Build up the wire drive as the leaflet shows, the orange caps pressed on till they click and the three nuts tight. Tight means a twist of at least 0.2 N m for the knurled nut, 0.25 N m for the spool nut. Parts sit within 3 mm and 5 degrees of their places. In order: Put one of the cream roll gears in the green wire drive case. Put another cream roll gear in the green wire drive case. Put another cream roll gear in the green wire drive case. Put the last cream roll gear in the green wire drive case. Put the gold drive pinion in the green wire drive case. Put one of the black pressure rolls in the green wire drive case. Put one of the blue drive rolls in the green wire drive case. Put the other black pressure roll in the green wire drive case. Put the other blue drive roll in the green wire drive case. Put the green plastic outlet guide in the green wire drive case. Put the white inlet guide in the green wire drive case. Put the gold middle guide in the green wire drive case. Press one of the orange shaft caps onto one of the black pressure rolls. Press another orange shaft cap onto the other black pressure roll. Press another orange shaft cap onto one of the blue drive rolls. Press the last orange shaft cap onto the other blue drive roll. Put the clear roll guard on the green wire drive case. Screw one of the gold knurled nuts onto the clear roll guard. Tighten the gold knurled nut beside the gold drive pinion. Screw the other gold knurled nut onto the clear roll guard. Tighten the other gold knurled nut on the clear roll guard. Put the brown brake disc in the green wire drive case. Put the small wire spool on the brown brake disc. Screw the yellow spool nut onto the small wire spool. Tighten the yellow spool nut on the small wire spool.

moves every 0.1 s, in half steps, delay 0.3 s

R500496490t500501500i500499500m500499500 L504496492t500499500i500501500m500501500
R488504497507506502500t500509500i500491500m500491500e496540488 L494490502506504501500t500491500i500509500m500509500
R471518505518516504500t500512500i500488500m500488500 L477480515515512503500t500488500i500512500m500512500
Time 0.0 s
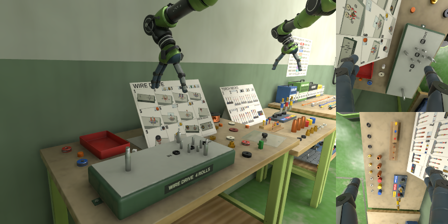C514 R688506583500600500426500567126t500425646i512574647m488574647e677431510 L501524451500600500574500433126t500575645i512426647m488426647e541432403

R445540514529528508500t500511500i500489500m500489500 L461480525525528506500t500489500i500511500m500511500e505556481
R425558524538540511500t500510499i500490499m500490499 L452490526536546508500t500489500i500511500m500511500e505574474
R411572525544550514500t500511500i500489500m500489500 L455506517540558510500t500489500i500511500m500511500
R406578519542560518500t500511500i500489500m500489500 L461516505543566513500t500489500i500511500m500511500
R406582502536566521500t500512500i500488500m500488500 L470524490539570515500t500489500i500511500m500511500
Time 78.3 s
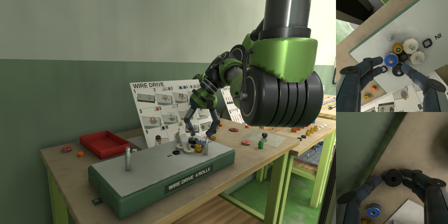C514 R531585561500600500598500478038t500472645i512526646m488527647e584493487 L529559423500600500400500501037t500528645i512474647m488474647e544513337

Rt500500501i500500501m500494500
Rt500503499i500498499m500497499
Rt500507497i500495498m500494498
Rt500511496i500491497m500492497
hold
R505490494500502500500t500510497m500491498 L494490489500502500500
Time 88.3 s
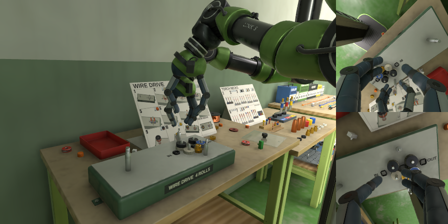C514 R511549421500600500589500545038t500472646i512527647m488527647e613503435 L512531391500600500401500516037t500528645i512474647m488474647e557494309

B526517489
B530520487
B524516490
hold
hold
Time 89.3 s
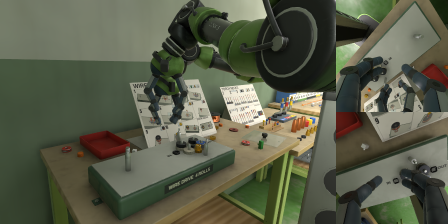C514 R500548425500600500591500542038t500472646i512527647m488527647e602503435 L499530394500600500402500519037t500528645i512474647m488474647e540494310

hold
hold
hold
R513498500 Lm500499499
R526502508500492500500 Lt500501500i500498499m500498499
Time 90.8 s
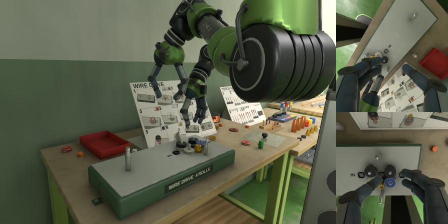C514 R526552435499600500570500572038t500472646i512527647m488527647e621501431 L499523411500600500406500534040t500529645i512472646m488472647e535500325

R561508521500474497500 L507484638500520500500
R537504512 L507482638503520500500
L504484638503522500500
L504482638503522500500
R502500499500500500500 L506484636502522499500
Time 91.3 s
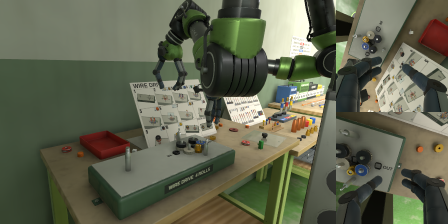C514 R543554442499600500550501587038t500472646i512527647m488527647e630497421 L501520440500600499412500548040t500529645i512472646m488472647e528503353

L506482636502520499500
L506482636502520499500
L506482636503522500500
L507482635503522500500
L508484630503522500500
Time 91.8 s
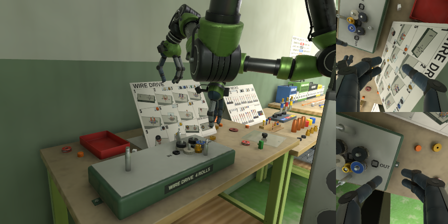C514 R544555442500600500548500587038t500472646i512527647m488527647e630496419 L502517469500600499421501561040t500529645i512472646m488472647e525499379

L506486616503520500500
L503490580503520500500
L500494540503520500500
hold
L499498498503508500500
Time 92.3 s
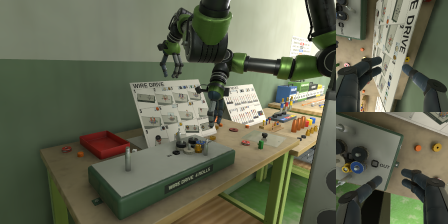C514 R544555443500600500549500587038t500472646i512527647m488527647e630496419 L503514497500600499431500572040t500529645i512472646m488472647e524488401

hold
L500498497500502500500
hold
hold
hold
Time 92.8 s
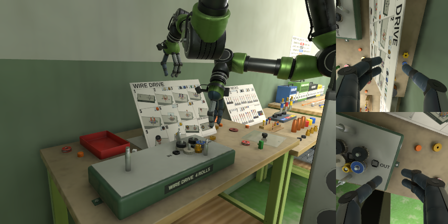C514 R544555442500600500549500587038t500472646i512527647m488527647e631496419 L503514500499600500437499578040t500529645i512472646m488472647e523485405

hold
L501498494
R499498496 L500498493
R498496497 L500498493
hold
R499498498
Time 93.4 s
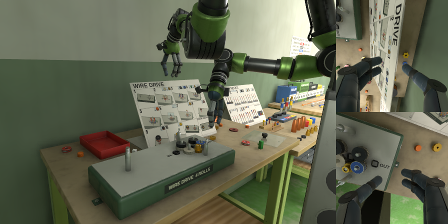C514 R544555442500600500549500587038t500472646i512527647m488527647e630496419 L503514500499600500437500578040t500529645i512472646m488472647e523485405

hold
hold
L497514500
L496530501
L494542499
L496544501502500499500
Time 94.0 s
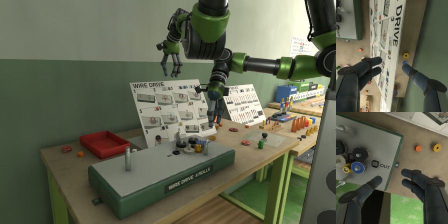C514 R544554443500600500549500587038t500472646i512527647m488527647e630496420 L503514500499600500437500578040t500529645i512472646m488472647e523485404

L499542498
L500540497
L499526496
L499514496
hold
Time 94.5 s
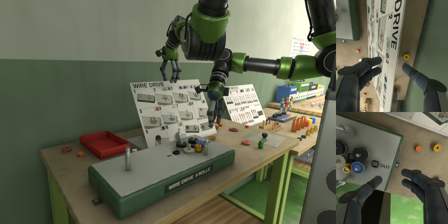C514 R544554443500600500549500587038t500472646i512527647m488527647e630496420 L502521500500600500437500578040t500529645i512472646m488472647e523486403

hold
hold
hold
hold
L502498499
hold
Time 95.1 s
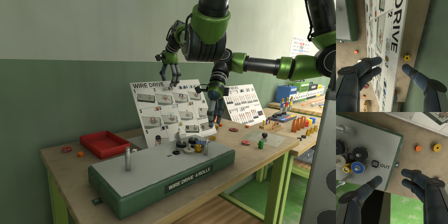C514 R544554442500600500549500587038t500472646i512527647m488527647e630496420 L502525500500600500437500578040t500529645i512472646m488472647e523487402

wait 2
Lt500496500i500504500m500505500
hold
Lt500496500i500504500m500506500
Lt500496500i500504500m500506500
Lt500496500i500504500m500505500
Lt500496500i500504500m500506500
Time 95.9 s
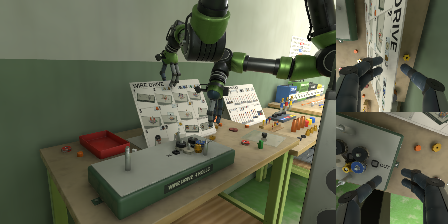C514 R544554442500600500549500587038t500472646i512527647m488527647e630496420 L502525500500600500437500578034t500526645i512475646m488475647e523487402

Lt500496500i500504500m500506500
Lt500496500i500504500m500506499
Lt500496500i500504500m500506499
Lt500496500i500504500m500505500
Lt500496500i500504500m500504500
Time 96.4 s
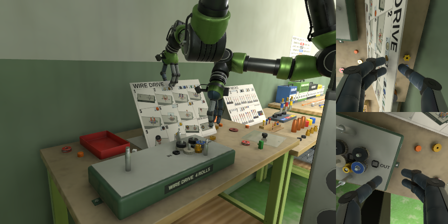C514 R544554442500600500549500587038t500472646i512527647m488527647e630496420 L502525500500600500437500578021t500520645i512480646m488483647e523487402

Lt500496500i500504500m500504500
Lt500496500i500504500m500505500
Lt500496500i500504500m500505500
Lt500496500i500504500m500499500
Lt500496500i500504500
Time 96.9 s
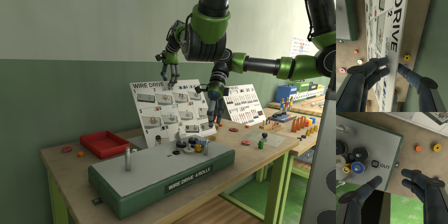C514 R544554442500600500549500587038t500472646i512527647m488527647e630496419 L502525500500600500437500578010t500514645i512486646m488489647e523487402

Lt500501500i500504500
Li500505500
Lt500495498i500503499m500506498
Lt500488495i500507496m500510496
L502498496t500484493i500510495m500512495
L509492486i500511495
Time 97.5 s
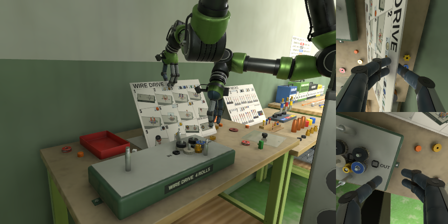C514 R544554443500600500549500587038t500472646i512527647m488527647e630496420 L502525500500600500437500578006t500512646i512490647m488489647e523487402

L518484474500500500500
L530476460
L538472451i500510496
L543472444
L546474442
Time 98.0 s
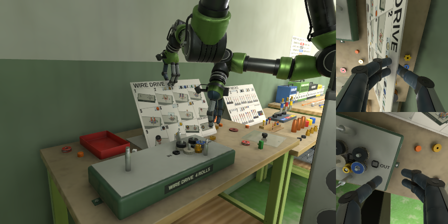C514 R544554443500600500549501587038t500472646i512527647m488527647e630496420 L503524499500600500437500578001t500509645i512492646m488492646e524488401

L548476441
L548478441
L545472443
L540464450
L526450465t500490495i500511495m500511495
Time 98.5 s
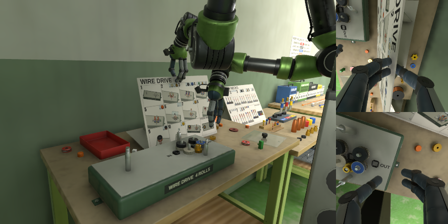C514 R544554442500600500549500587038t500472646i512527647m488527647e630496420 L512519489500600500437500578000t500508644i512492646m488492646e527492393

L513436480
L499430488
L486432485
L467450470
L448470452
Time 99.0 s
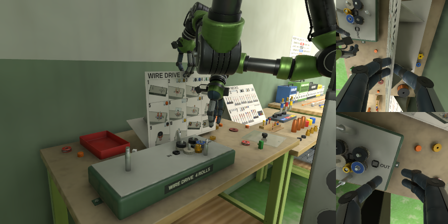C514 R544554442500600500549500587038t500472646i512527647m488527647e630496420 L519511480500600500437500578000t500507643i512491646m488492646e529495389

L431486437
L421492429
L417494427
L419496431
L426498436
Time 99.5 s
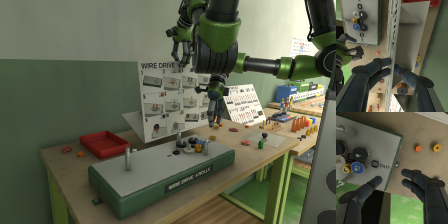C514 R544554443500600500549501587038t500472646i512527647m488527647e630496420 L512502474500600500437500578000t500507644i512492646m488492646e527495388

L436498443
L448498452
L459498463
L473498475
hold
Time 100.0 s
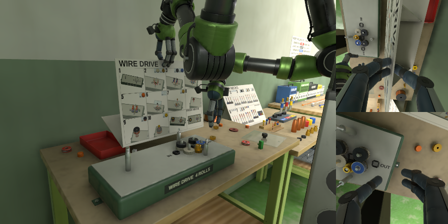C514 R544554442500600500549500587038t500472646i512527647m488527647e630496419 L495502460500600500437500578000t500507644i512492646m488492646e522498380

hold
hold
Lt500491496m500511495
hold
hold
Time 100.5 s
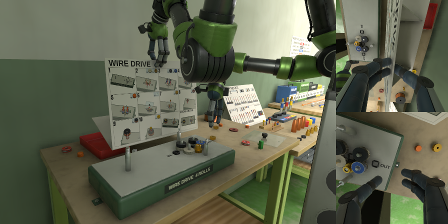C514 R544554442500600500549500587038t500472646i512527647m488527647e630496420 L489502456500600500437500578000t500507644i512492646m488492646e521499377

R504474509500508500500t500499500i500502500m500501500
R507448520500518500500
R513420533502530499500
R518404539502538499500
R520392545502540499500
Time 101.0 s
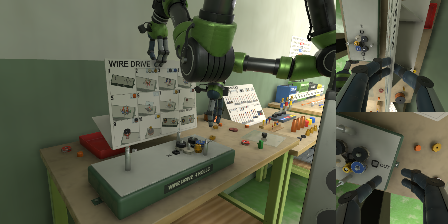C514 R544554443500600500549500587038t500472646i512527647m488527647e630496419 L489502456500600500437500578000t500508644i512492646m488492646e521499377

R522384549500536500500
R525384556500536500500
R531392567502536499500
R537422585502540499500
R542460601502540499500
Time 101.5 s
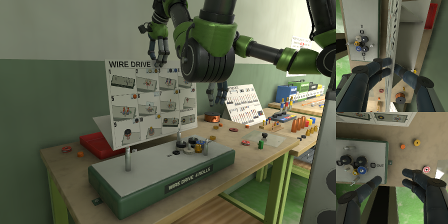C514 R547534451500600500569500573040t500471646i512528647m488528647e628496414 L489502456500600500437500578000t500508644i512492646m488492646e521499377

R540504612500540497500 L503496498
R535536619500536497500
R527558618502534499500
R519570617502532499500
R503576613502534499500
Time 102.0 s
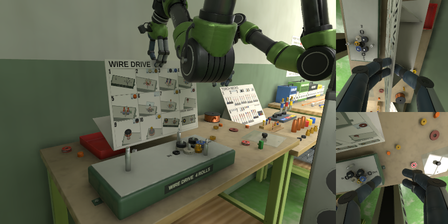C514 R554520469499600500586501551040t500471646i512528647m488528647e614499412 L489502456500600500437500578000t500508644i512492646m488492646e521499377

R487578608502536499500
R464580601503538500500
R442578592503542500500
R426576584503542500500 Lt500491497m500512495
R415574580503542500500
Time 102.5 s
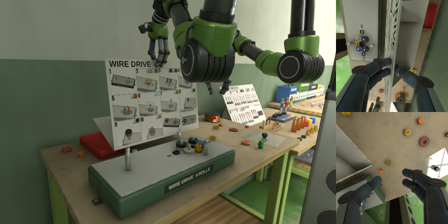C514 R557534493500600499596500528040t500471646i512528647m488528647e604502421 L490502456500600500437500578000t500508644i512492646m488492646e521499377

R411572578503536500500
R408570578503532500500 Lt500489495i500511495
R408568578503528500500
R407568579503526500500
R407568579503526500500
